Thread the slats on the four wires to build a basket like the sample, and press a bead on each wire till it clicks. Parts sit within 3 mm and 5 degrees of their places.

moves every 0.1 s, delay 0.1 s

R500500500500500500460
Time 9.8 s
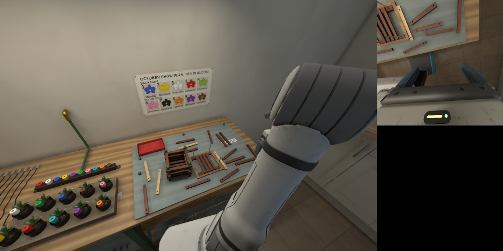C539 R597626353500600500598500522110e545526289

R498503506500500500460
R495507516500500500460
R491514529500499500460
R487520541500498500460
R485523548500498500460
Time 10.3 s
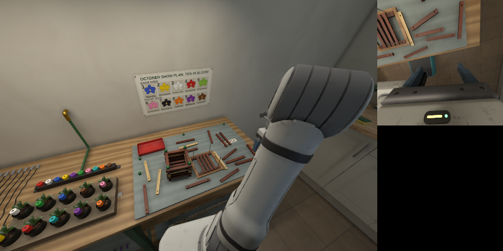C539 R594632364500600500597500523079e547528297

R484523550500497500460
R484524549501497500460
R484524549501497500467
R485524550
R485524550501497500500
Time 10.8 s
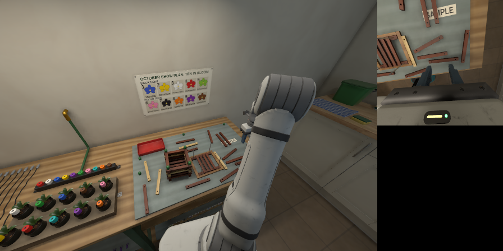C539 R585644390500600499596500528034e551539318

R484525549501497500500
R484525549500497500500
R485526549500497500500
R485527548501497501500
R485528546501498501500
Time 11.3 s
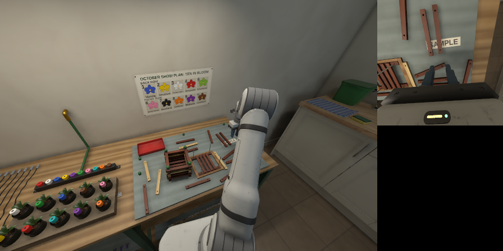C539 R577658416500600499594500533028e551555339

R486529545501498500500
R489527538
R493523525501499500500
R497514513
hold
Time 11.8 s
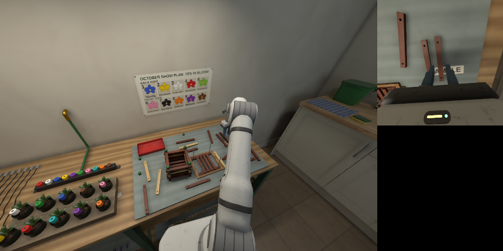C539 R572671433500600500594500535028e550572352

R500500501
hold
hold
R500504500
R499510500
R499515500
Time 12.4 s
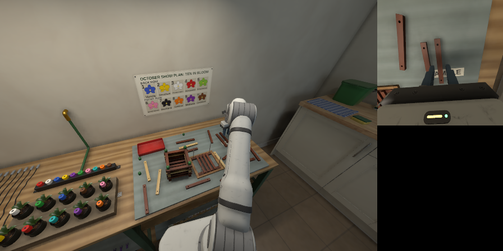C539 R572672433500600500594500535028e550573353

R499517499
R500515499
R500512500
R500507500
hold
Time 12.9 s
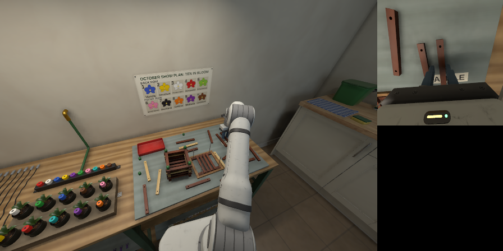C539 R572679433500600500594500535028e551576354

hold
R500495500
R500485500
R501478500
R501479499
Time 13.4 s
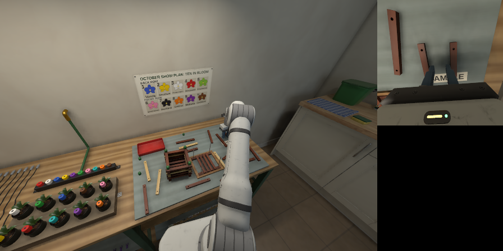C539 R572675433500600500594500535028e550573353

R501488500
R500496500
hold
hold
R508499501
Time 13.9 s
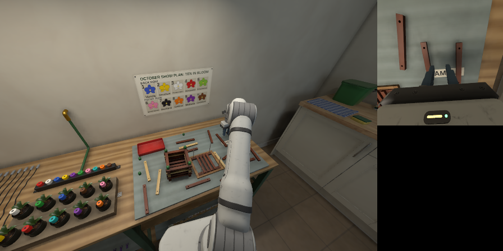C539 R572671433500600500594500535028e550572352

R517499502
R527499502
R531499503500499500500
R527499503
R519501502
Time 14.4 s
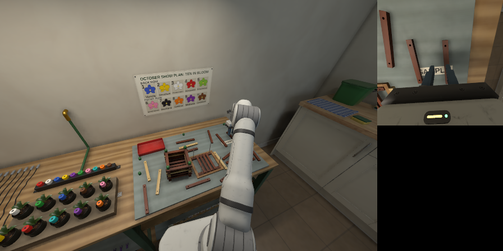C539 R583670434500600500593500536028e555576352

R510501501
hold
hold
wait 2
R499506500
R499513500
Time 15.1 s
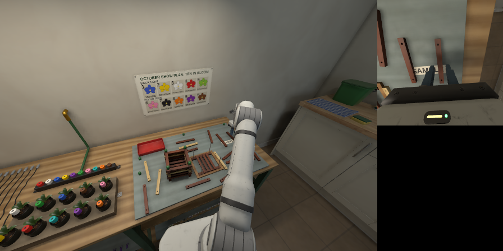C539 R587671435500600500593500536028e558578353

R500518500
R500518500
R500514499
R500510500
R500505500
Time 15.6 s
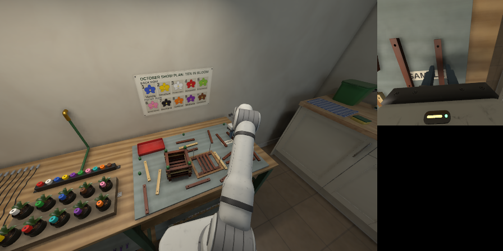C539 R587679435500600500593500536028e558582355

hold
hold
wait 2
R500499500500500500472
hold
hold
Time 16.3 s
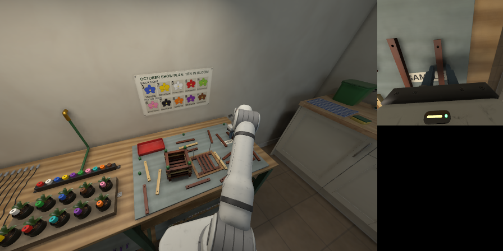C539 R587680435500600500593500536028e558583355

hold
hold
hold
R500498499
R499490497
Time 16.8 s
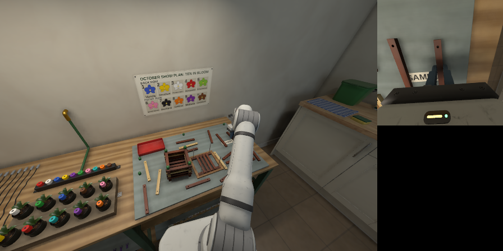C539 R587680434500600500593500536015e558582355

R495481494
R486474483
R477472471
R471472464
R469473461
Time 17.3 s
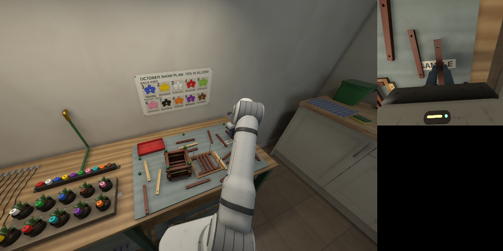C539 R578668424500600501593500536015e553564346

R468475461
R468475460
R468476460
R467477460499501500500
R467477460
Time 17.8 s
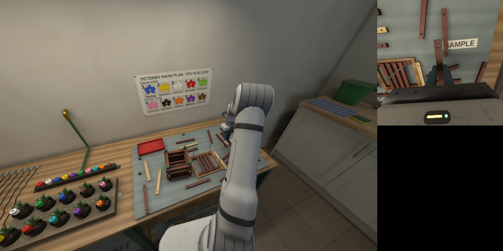C539 R561655403500600501593499536015e542544328

R467478460
R468480460
R470484463
R476492471
R484500481
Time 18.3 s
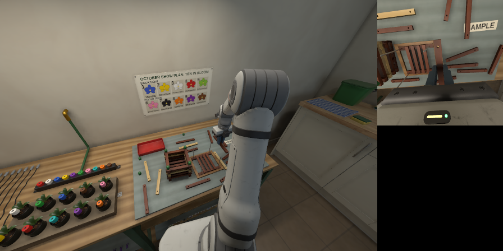C539 R545646384501600500594499535015e534531311

R492502491
hold
hold
hold
R493501497
R487502495500499500500
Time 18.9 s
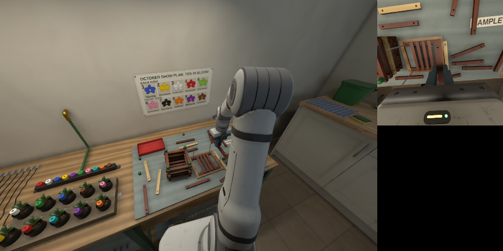C539 R543647381500600500594500535015e533531308

R489505496
R496509499
R500511500
R500511500
R500514499
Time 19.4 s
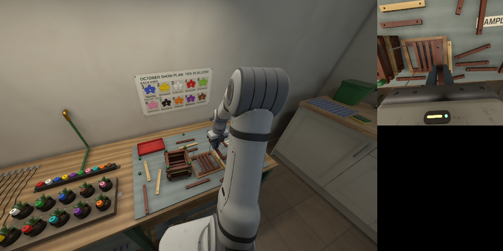C539 R539651380500600500593500536015e532531310

R500520499
R500529500
R500536500
R500539500
R500538500
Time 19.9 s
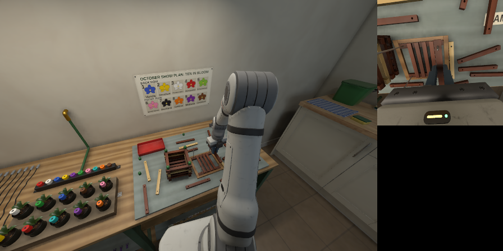C539 R539665380500600500593500536015e533537321

R500530500
R500521500
R500510499
hold
R500500500
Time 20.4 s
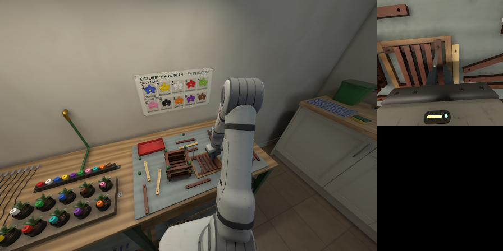C539 R539677380500600500593500536015e534542327

hold
R500500500500500500514
hold
hold
hold
hold
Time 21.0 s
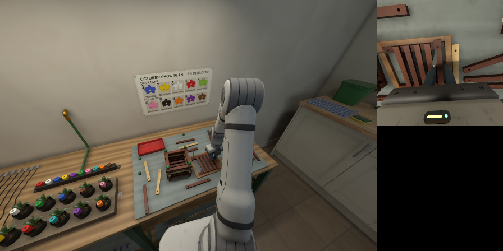C539 R539677380500600500593500536029e534542328

hold
R500498500
R500489500
R500478500
R500463500
R500453501
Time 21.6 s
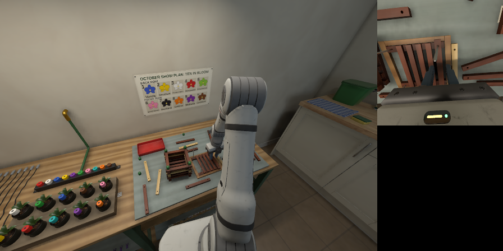C539 R539671380500600500593500536029e533538321

R500448507500502500500
R501451515500504500500
R502463529500506500500
R503478542500507500500
R503495550499507500500
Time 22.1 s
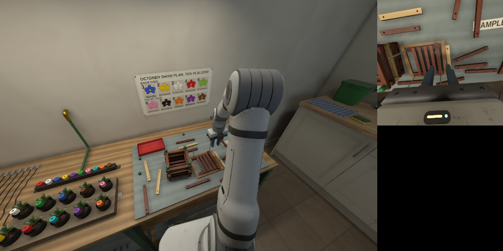C539 R540648386500600501595499531029e532533313

R503507553500506500500
R503515552500506500500
R503520551500507500500
R503524550501507500500
R503527548501507500500
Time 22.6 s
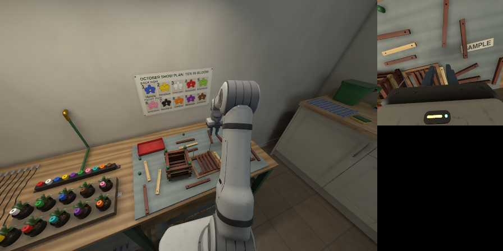C539 R542652413500600499598500519029e534546333

R503531543501507500500
R502534537501506500500
R501532524
R501525512501501500500
R501513504
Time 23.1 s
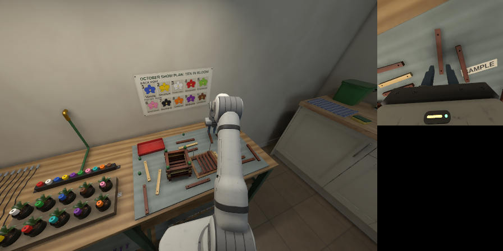C539 R543669434500600499600500509029e535568352

R500504501
hold
hold
R500506499
R500513499
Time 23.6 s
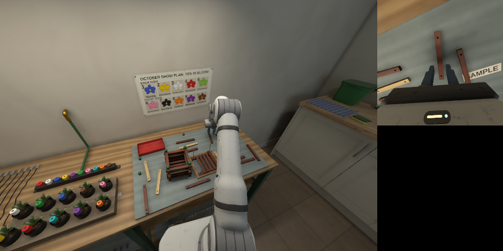C539 R543671435500600500600500508029e535569353

R500518499
R500518500
R500515500
R500510500
hold
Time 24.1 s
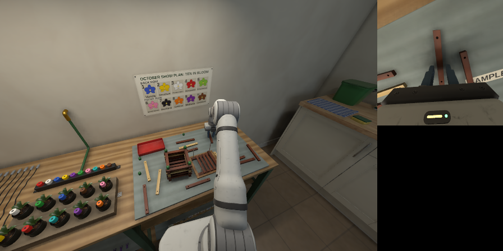C539 R543679434500600500600500509029e536573355

R500501499
hold
hold
R500500500500500500471
hold
hold
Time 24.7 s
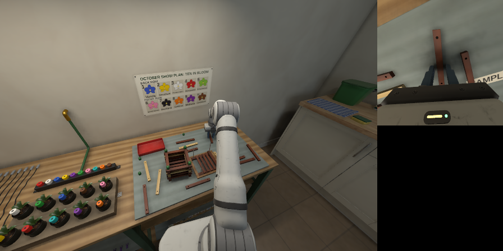C539 R543680434500600500600500509024e536573355

hold
hold
hold
R500498500
R500490500
R500479499
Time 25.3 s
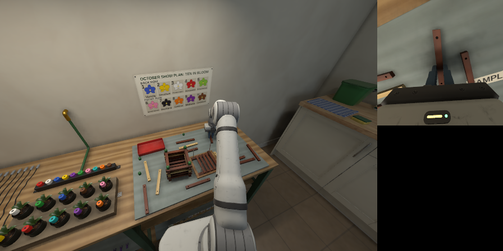C539 R543680434500600500600500509015e535573355

R499465497500499500500
R498455494500497500500
R496451488500496500500
R493453481499495500500
R490458473499495500500
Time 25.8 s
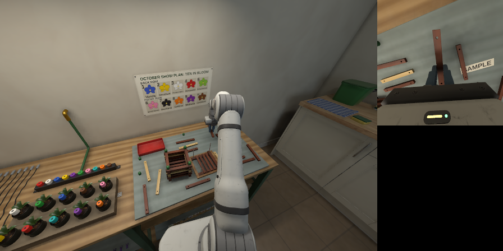C539 R541657429500600500599500514015e534559345

R487465466500495500500
R485474459500495500500
R483482454499495500500
R482491452499495501500
R481496452500495501500
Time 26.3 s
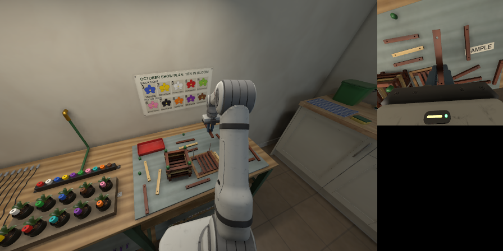C539 R533645408500600500597500523015e530541327

R481500451500495500500
R481502451499495500500
R482504451499495500500
R482504452499495500500
R482504453500496500500
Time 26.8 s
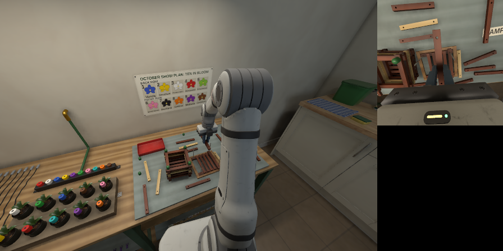C539 R523646382500600500595500532015e526530309

R483504456500497500500
R487504465499498500500
R491504476
R496503488
hold
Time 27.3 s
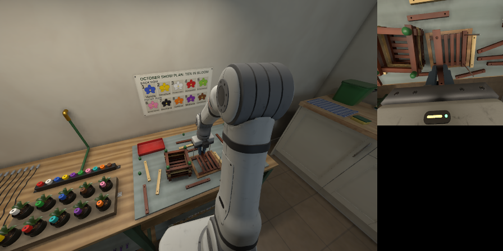C539 R517648366500600500594500535015e524527298

hold
hold
R492501497500499500500
R485501494500498500500
R488502496
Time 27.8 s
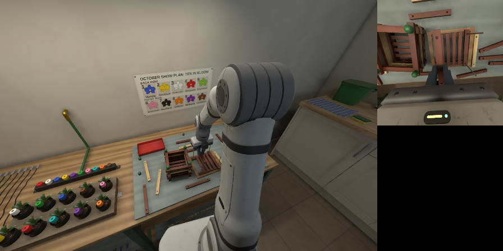C539 R514649365500600500593500536015e523527298

R496504499
R500507500500500501500
R500509500
R500514500
R500520500
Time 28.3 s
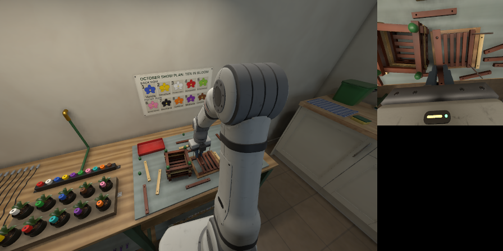C539 R513653365500600500593500536015e523528301

R500529500499500502500
R500536500499500504500
R501539500498500505500
R500537500498500504500
R500530499499500503500
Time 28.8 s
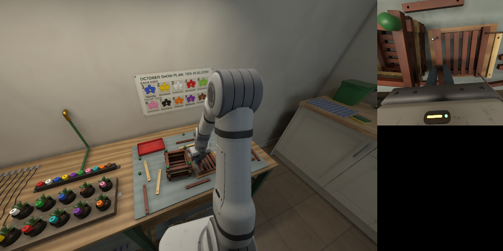C539 R513671365494600497593507536015e522534316

R500521499
R500510499
R500503500
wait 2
R500499500500500500514
hold
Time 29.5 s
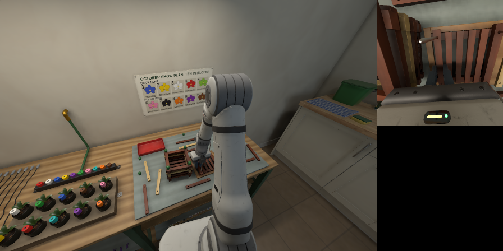C539 R513677365493600497593508536015e522537321

hold
hold
hold
hold
R501495500
R502485501500501500500
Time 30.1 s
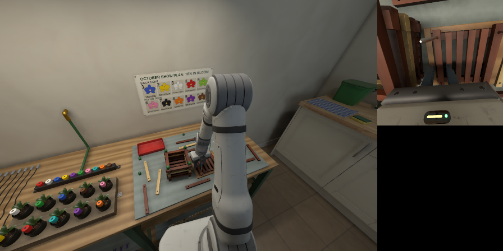C539 R513676365493600497593508536029e522537320

R509479504500505500500
R519480509501510499500
R526485513500515499500
R528490514500518499500
R528494514500519499500
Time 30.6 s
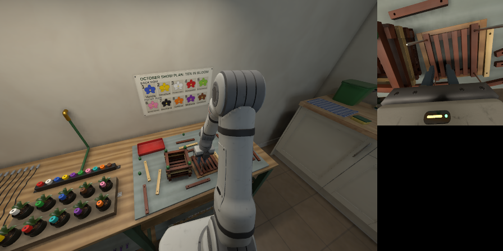C539 R521667369493600498598507520029e527534315

R529496514500519498500
R529497514500519498500
R529498514500519499500
R529499514500519499500
R529499514500519498500
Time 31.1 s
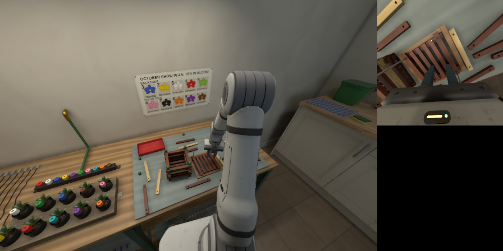C539 R537666376495600500599505485029e534535318

R529500514500519498500
R529500513500519499500
R529501514500519499500
R529501514500519499500
R528502514499519499500
